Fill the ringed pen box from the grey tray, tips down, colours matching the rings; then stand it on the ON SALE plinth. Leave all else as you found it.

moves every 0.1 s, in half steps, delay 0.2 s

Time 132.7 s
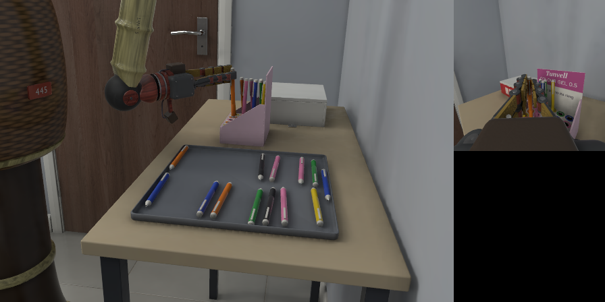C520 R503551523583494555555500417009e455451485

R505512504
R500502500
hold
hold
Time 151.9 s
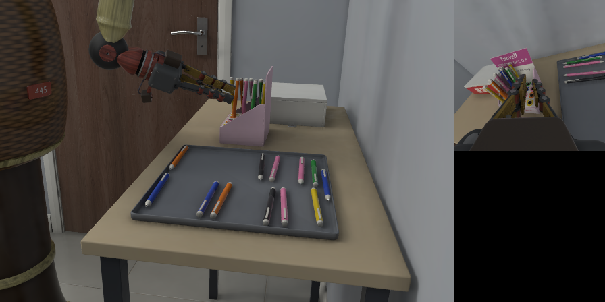C520 R500556497589543515498536407014e448421486

R468502442519538537500
R469502440519538537500
R469504440521538536500
R470504437520540535500
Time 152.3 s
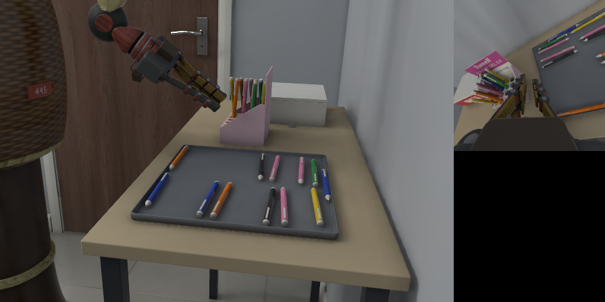C520 R493557485576565501464544418014e444407483

R470508434518540536500
R473508435518540536500
R471508436517540534500
R471508436517540534500
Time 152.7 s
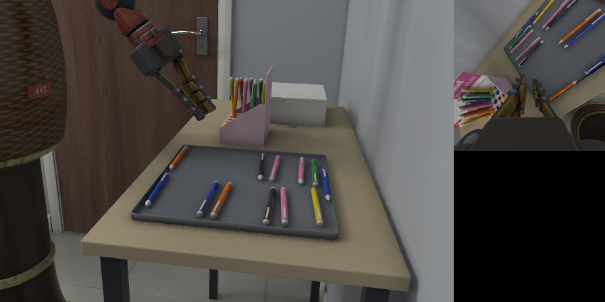C520 R487559472557582494433542439014e442398475

R473510435517542534500
R475512434517544532500
R476512436517544532500
R474514437515542533500
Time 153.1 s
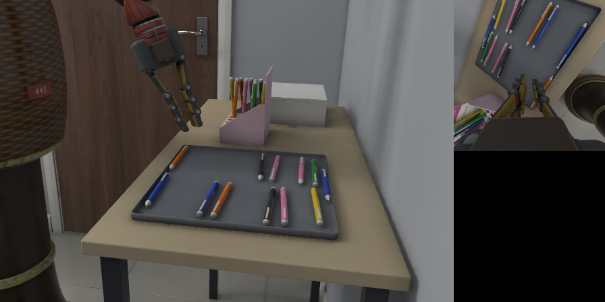C520 R481562458533594493410529468014e442394466

R475516434514542531500
R473518435513540529500
R475516439509534522500
R478514453505522513500
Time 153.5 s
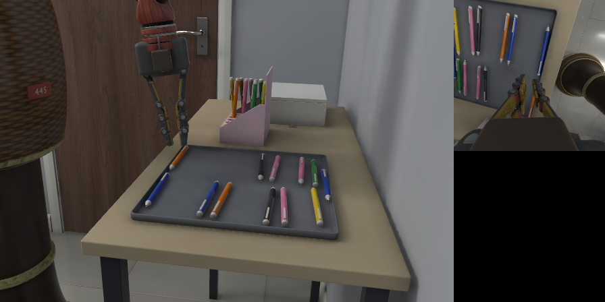C520 R477566445509600497400509500014e444397455

R485510472501512506500
R492502488
R496498497
R499496498500500500500
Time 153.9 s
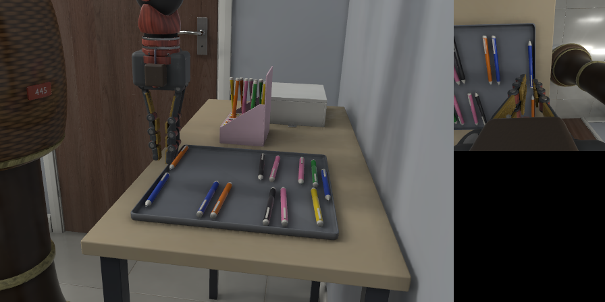C520 R473569436500600500401500515014e444400450

R499498498
hold
hold
hold
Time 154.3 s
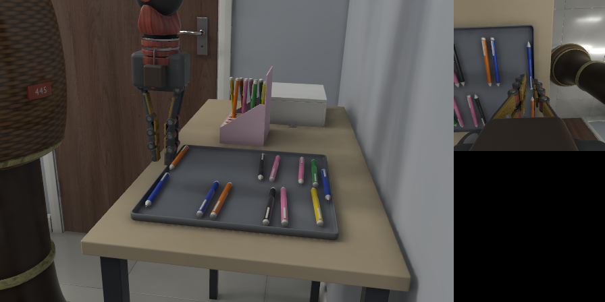C520 R473570436500600500401500515014e444400449

R500506509500500509500
R501518515502498517500
R505524518503498523500
R503522519503498523500
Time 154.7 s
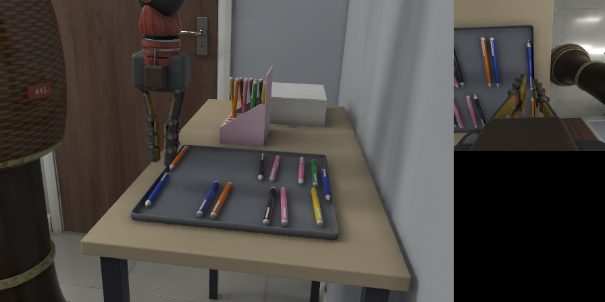C520 R473571438495600501401495515014e447403450

R502520517502498521500
R500520518502498521500
R500520509
R499518503502500504500
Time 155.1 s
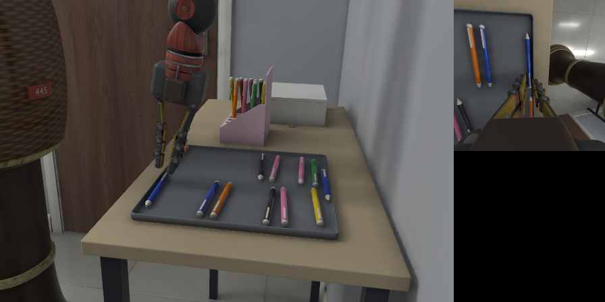C520 R474576442479598503403478513014e455412453

R496510500
hold
hold
hold
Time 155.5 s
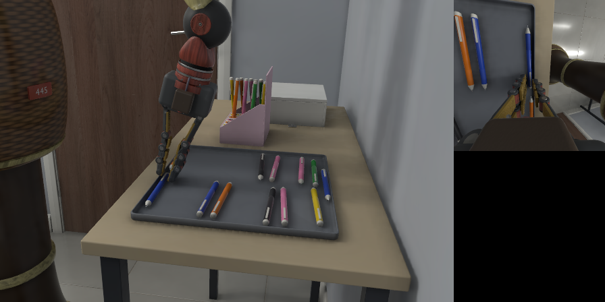C520 R475580442475597503404474513014e456415453

R497500499
hold
R497500499
R499500498
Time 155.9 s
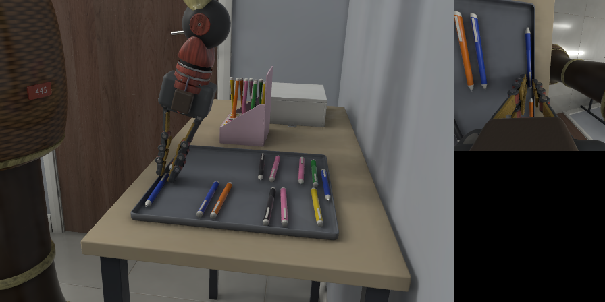C520 R475580442475597503404475513014e456415453

hold
R497500499
hold
R497496499
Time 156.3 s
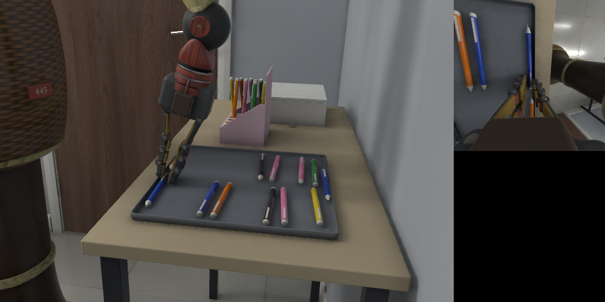C520 R475581442475597503404475513014e457416453

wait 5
R499496498
R500496496500498500500
R503498496
R505498497
R506498499499500498500
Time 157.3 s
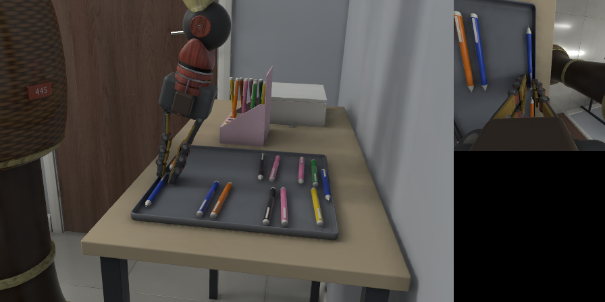C520 R475581442475597503404474512014e457416453

R506498499499500494500
R505498497499500489500
R505498497499500489500
R505500497498500492500
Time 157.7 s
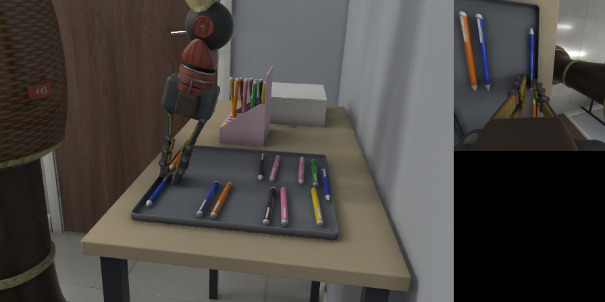C520 R477581442477597503403477512014e456415453

R506498499499500494500
R500492500500500491500
R491482500499500485503
R485474501497500477500
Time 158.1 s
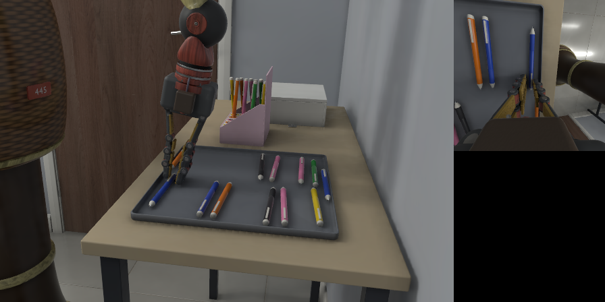C520 R478581442483598502402483512014e455414453

R483474502497500472500
R489482501499500480500
hold
hold
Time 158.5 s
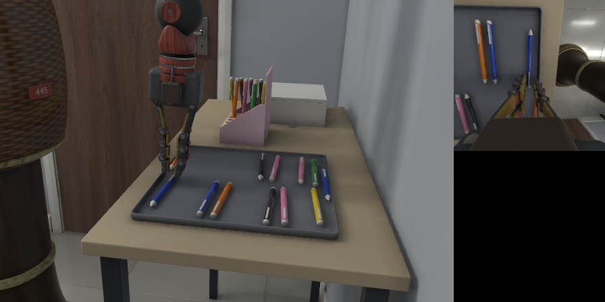C520 R476576442499600500401499513017e449406453

hold
hold
hold
hold
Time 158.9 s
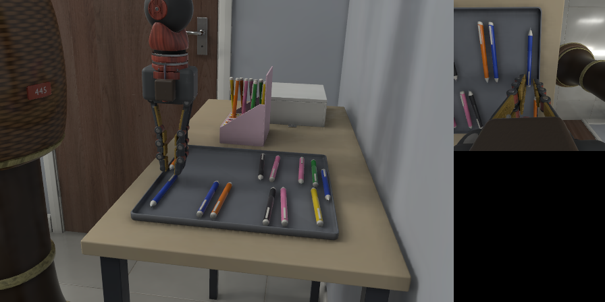C520 R476576442500600500401500513018e449406453

hold
R500502500500508500500
R504506498500516500500
R502514499500512500500
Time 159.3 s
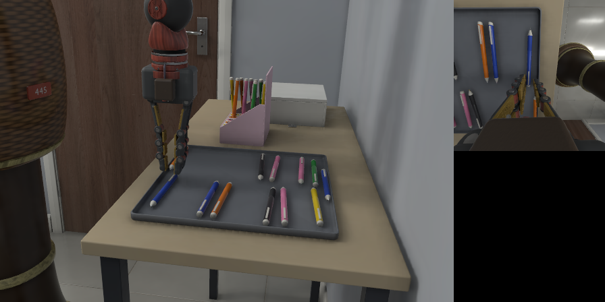C520 R476576442500600500401500513018e449407453

R500518500
R496518500
R497514499
hold
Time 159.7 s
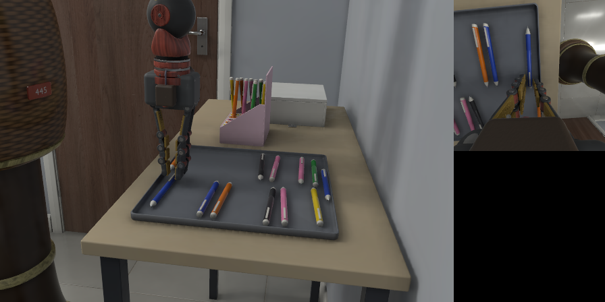C520 R477580442500600500402500520018e451410452

R496500500
hold
R497498499500502500482
hold
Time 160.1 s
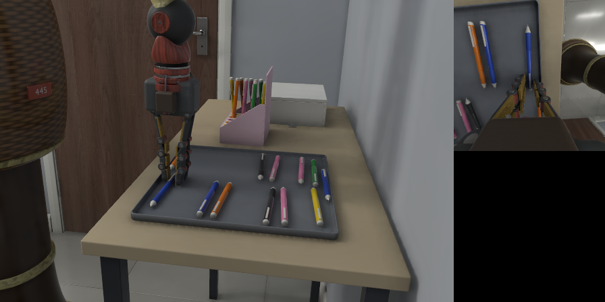C520 R477582442500600500402500520018e452411452

R497498499500500500500
hold
hold
R497496499
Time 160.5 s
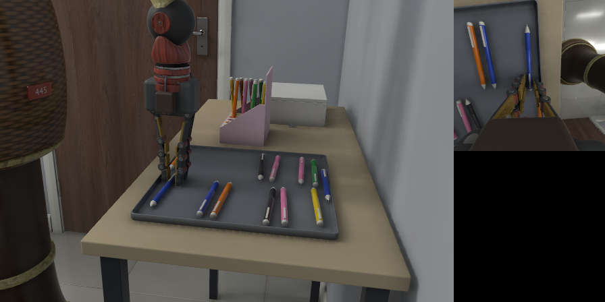C520 R477582442500600500402500520017e452411452

hold
hold
R497488499
R497474499
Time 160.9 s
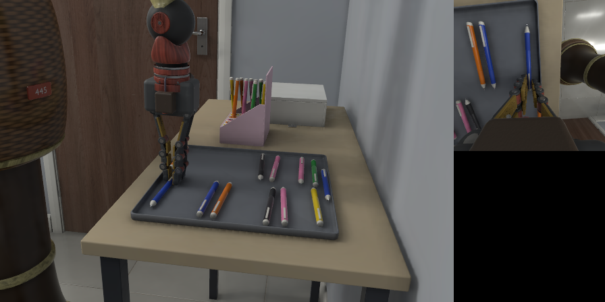C520 R477582442500600500402500520009e452411452

R499458498
R499446498
R497454499
hold
